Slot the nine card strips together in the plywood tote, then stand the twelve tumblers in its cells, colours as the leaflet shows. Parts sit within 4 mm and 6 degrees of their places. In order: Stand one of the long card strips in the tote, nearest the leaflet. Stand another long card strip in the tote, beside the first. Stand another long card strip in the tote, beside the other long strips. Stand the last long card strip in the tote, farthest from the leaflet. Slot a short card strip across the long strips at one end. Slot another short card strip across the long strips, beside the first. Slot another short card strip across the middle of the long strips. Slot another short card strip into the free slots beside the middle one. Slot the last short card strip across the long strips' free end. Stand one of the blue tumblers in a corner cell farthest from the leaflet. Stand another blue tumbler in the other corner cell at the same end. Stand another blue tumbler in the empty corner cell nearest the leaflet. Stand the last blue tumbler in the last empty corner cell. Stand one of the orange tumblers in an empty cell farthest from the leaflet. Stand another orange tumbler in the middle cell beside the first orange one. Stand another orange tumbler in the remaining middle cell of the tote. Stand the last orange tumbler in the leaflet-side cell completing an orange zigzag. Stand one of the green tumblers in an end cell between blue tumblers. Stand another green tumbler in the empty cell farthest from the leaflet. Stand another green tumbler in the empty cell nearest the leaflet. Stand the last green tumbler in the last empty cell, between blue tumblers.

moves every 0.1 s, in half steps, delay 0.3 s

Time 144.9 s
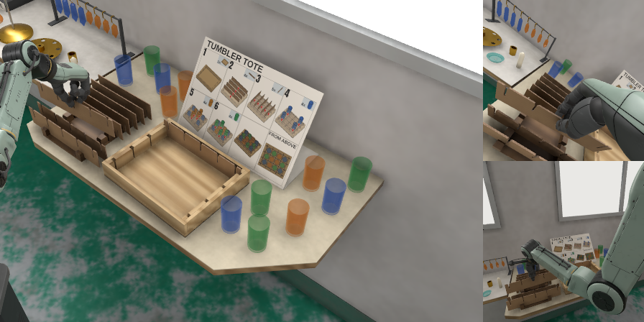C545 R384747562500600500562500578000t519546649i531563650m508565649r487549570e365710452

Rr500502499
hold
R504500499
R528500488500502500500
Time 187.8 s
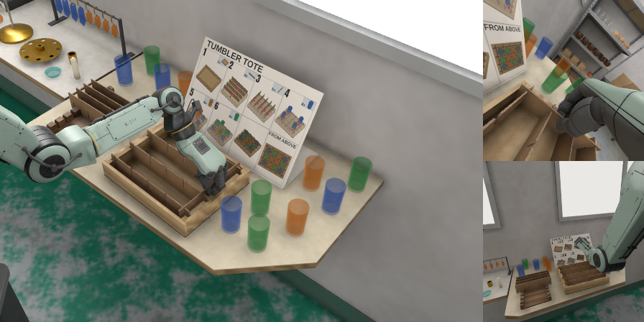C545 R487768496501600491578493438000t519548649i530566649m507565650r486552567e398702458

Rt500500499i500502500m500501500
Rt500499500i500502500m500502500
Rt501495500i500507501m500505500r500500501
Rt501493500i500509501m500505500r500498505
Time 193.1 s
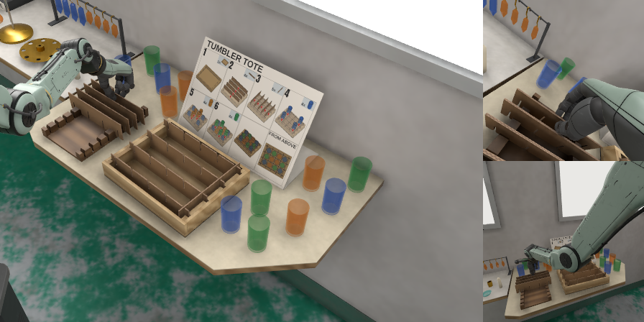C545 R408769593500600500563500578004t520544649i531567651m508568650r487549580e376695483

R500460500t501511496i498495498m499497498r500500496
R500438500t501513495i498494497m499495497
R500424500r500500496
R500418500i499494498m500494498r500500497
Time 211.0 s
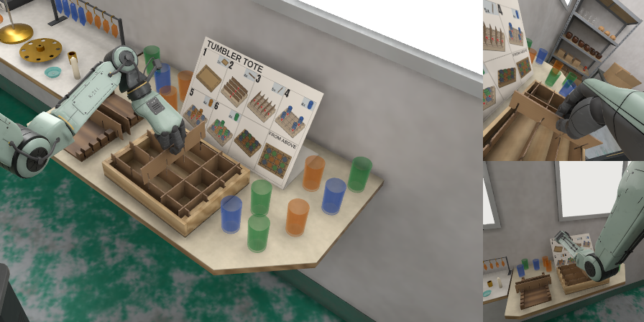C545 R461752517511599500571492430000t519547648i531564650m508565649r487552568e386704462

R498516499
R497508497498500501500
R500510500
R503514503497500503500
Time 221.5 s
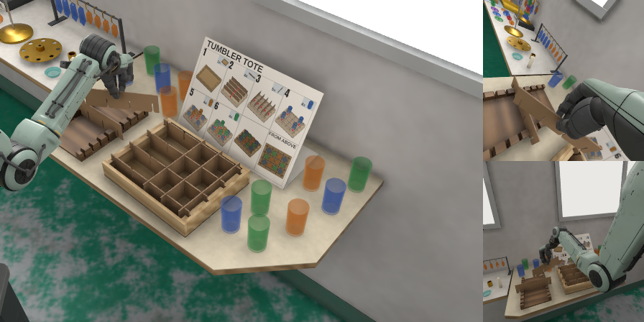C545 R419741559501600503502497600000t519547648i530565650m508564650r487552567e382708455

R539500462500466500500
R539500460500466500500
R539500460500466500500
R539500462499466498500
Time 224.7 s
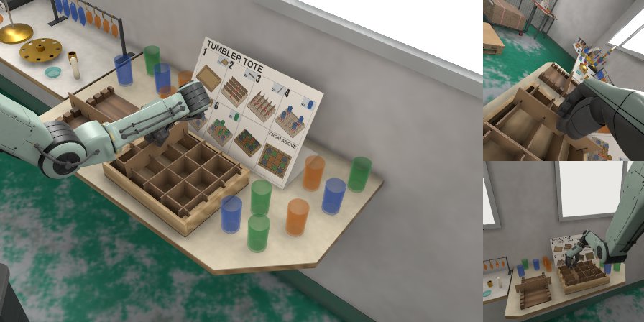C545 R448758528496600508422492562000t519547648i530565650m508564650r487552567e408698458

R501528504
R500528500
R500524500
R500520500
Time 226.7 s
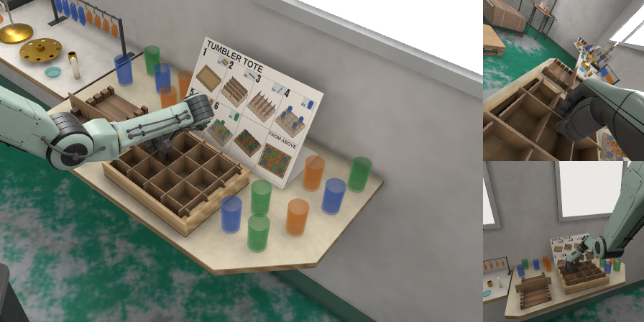C545 R449768529494600506422491563007t519542648i530569650m508568650r487552567e412695460

R495452504498504501500r500499506
R483440515500514500500r500498505
R466448526500526500500r500498504
R455464533498534501500r500499502
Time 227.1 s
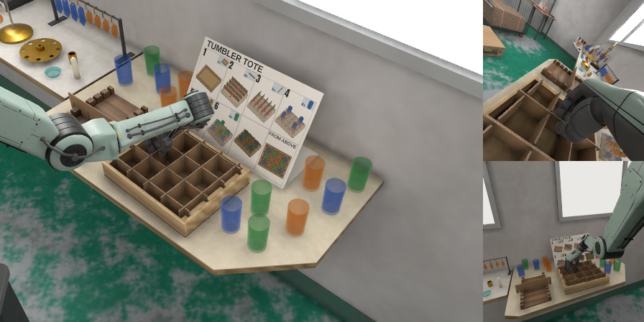C545 R448765529494600505423492563011t519541648i530571650m508572650r487550575e411695460

R455476538498536501500
R455486538498536501500
R456494535498536501500
R456498535500536500500
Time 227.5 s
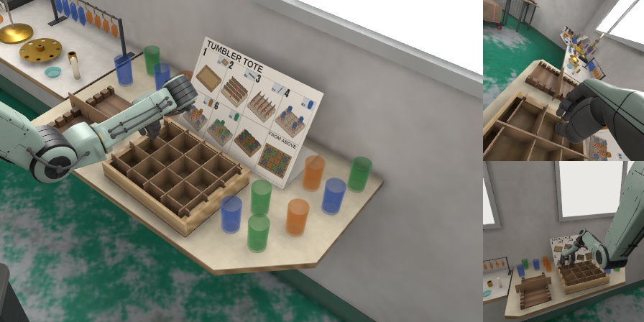C545 R440754536496600505441493580012t520540648i530571650m508572650r487548579e400702456

R454498536500536500500
R454500536500536500500
R454500536500536500500
R454500536500534500500
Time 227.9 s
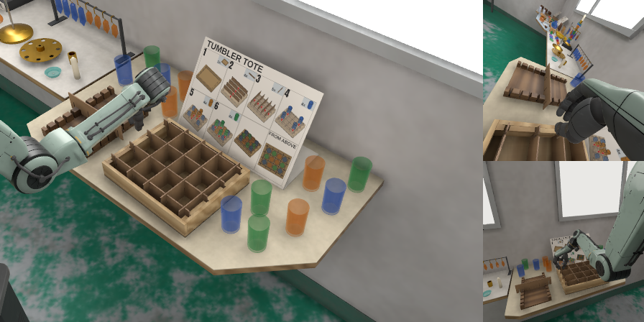C545 R430753544497600504466495594012t520540648i530571650m508572650r487548579e389707452

R456500535500534500500
R456500535498536501500
R456500535498536499500
R456500537499536498500
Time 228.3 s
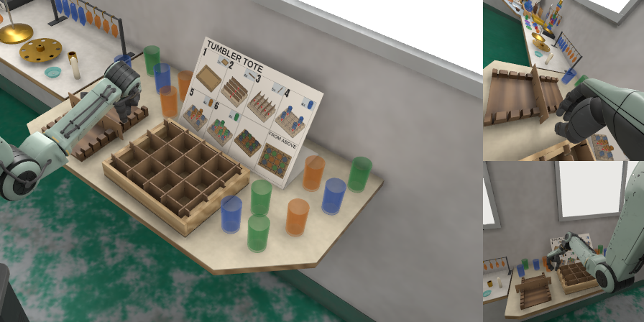C545 R420753552498600504492496600012t520540648i530571650m508572650r487548579e381709450

R454500536500536500500
R454502536498536501500
R456502535498534501500
R456506535500534500500
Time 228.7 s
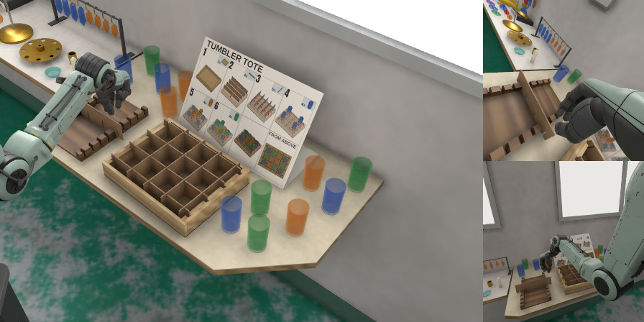C545 R410753560499600503521498598012t520540648i530571650m508572650r487548579e375710451

R456508537499536498500
R456514535498534499500
R459524532498532501500
R470532525500524500500
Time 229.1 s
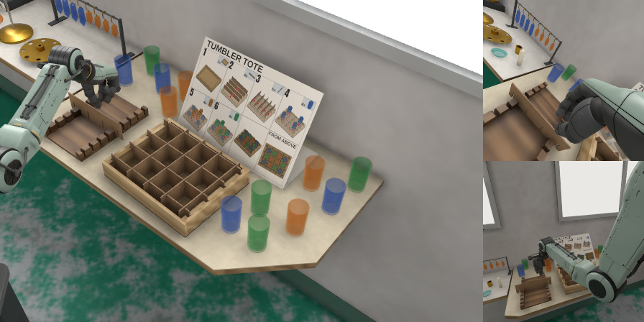C545 R401754569500600501547499588012t520540648i530571650m508572650r487548579e371709456

R483534513500514500500
R493526504500506500500
R498512501
hold
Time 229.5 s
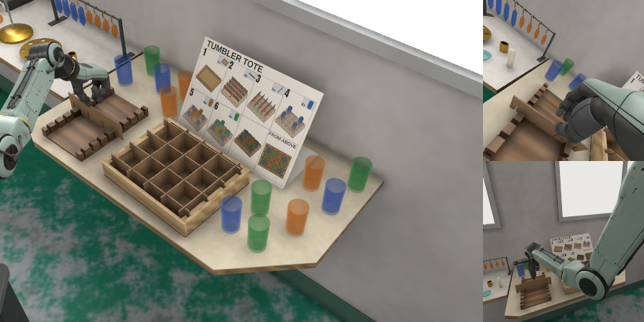C545 R394760574500600500562500579012t520540648i530571650m508572650r487548579e368707461

hold
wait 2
R500514500
R502528501
R502528501
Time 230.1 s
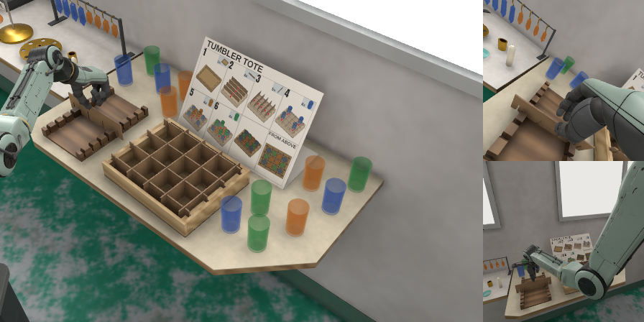C545 R394762574500600500563500578012t520540648i530571650m508572650r487548579e368707462

R500522500
R499514498
hold
hold
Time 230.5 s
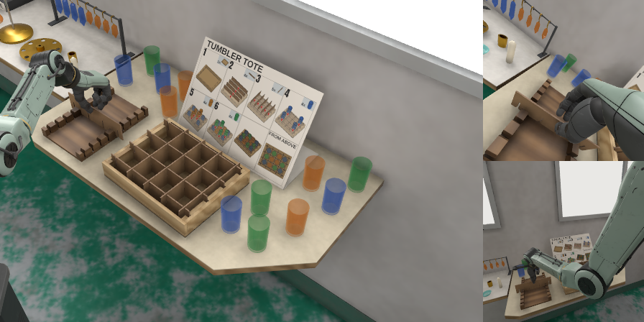C545 R394768574500600500563500578012t520540648i530571650m508572650r487548579e368707463

hold
Rt500502500i500498500m500497500
Rt500503500i500496500m500495500
Rm500495500
Rt500503500i500496500m500495500
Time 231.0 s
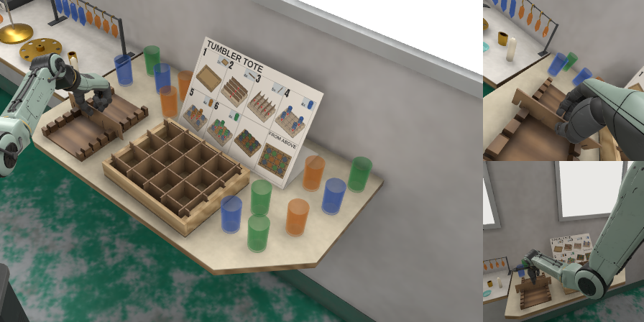C545 R394769574500600500563500578012t520540648i530571650m508572650r487548579e368707462

Rt500503500i500496500m500495500
Ri500496500m500496500
Rt500499500i500499500m500499499
Rt500504498i500499499m500498498r500500499
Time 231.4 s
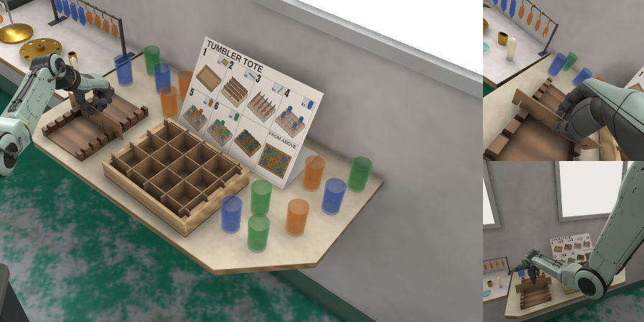C545 R394769574500600500563500578004t520544648i530567650m508566650r487548579e368707462

Rt501510497i499497499m500496498r500500497
Rt501512496i499496498m499495497r500500496
R500492500r500500496
R500478500t501510497i499495498m499494497r500500497
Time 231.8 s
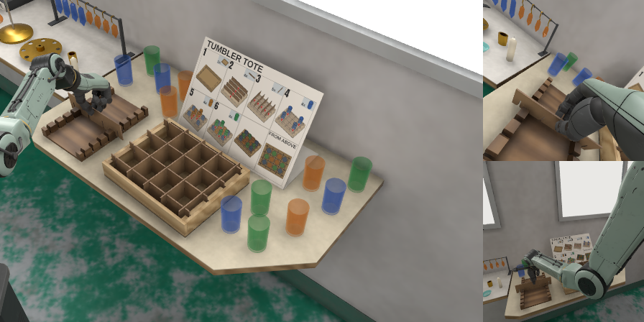C545 R394769574500600500563500578000t520545648i530564649m508564649r487548579e368707462

R500458500r500500497
R500438500r500501497
R498424501m500494498r500501497
R498418501r500501497
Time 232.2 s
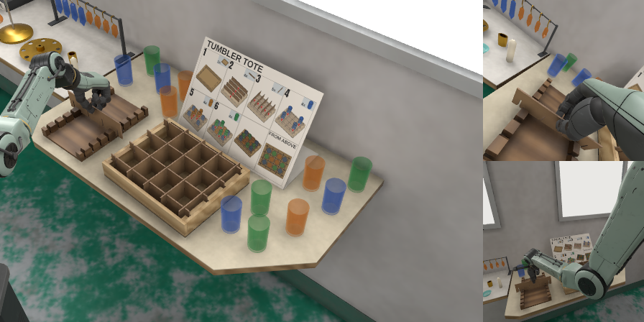C545 R394766574500600500563500578000t520546648i530564649m508564649r487548574e368707462

R500424500
R501438502r500501498
R501458502
Rr500501498
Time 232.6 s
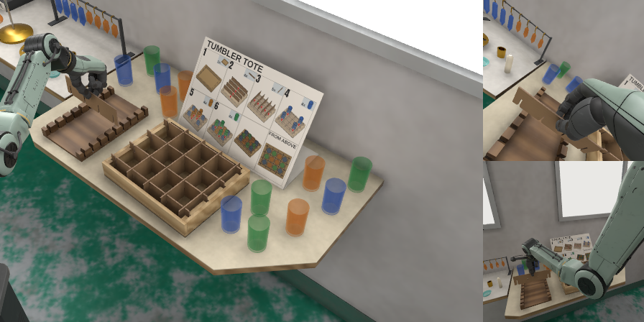C545 R394748574500600501563499578000t520546648i530564649m508563650r487550570e368706463

R500498500
hold
hold
R510500491500488500500
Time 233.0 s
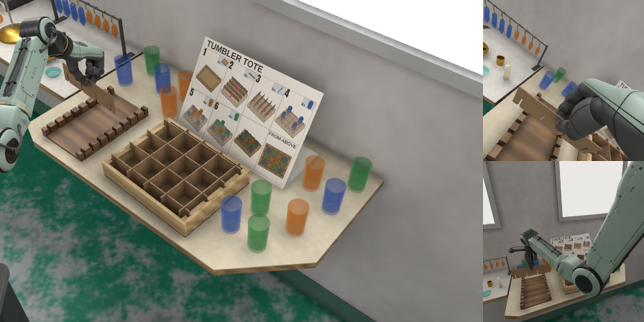C545 R394741574500600500563500578000t520546648i530564649m508563650r487551568e368706465

R520500484500478500500
R527500478502472499500
R532498474502466499500
R534500472502466499500
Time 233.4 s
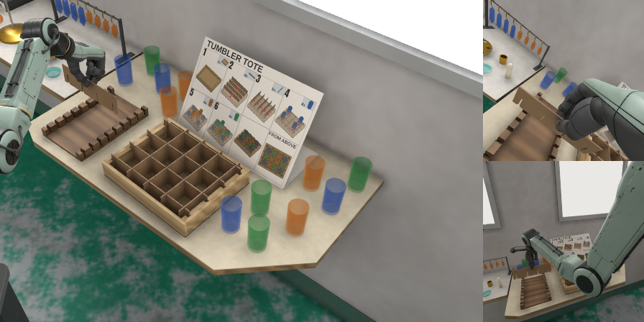C545 R396741572500600500556500583000t520546648i530564649m508563650r487551567e370707463

R532500474502466499500
R532502474502466499500
R532498474502466499500
R532498474502466499500
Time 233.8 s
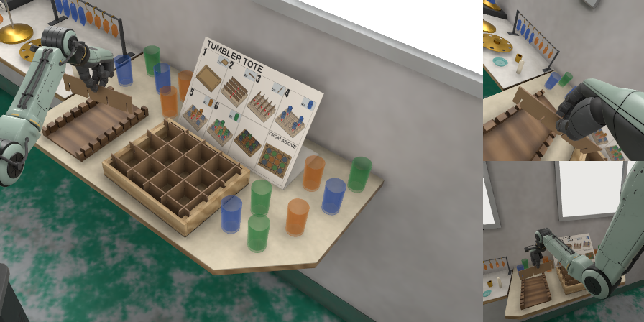C545 R403741567501600502532498595000t520546648i530564649m508563650r487551567e373708457

R532500474502466499500
R532502472500466500500
R532502474499466498500
R532500474501466498500
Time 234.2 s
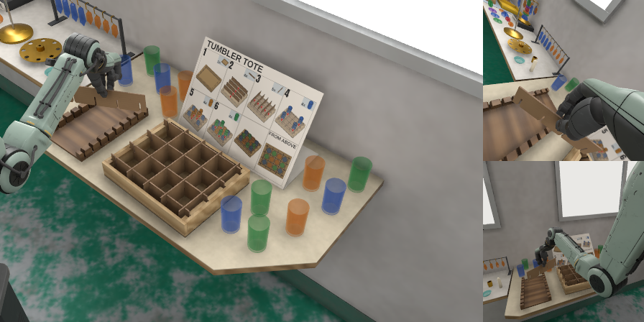C545 R410741561501600504506496600000t520546648i530564649m508563650r487551567e377709454

R532500474502466499500
R532500474500466500500
R532500474500466500500
R532500474500466500500
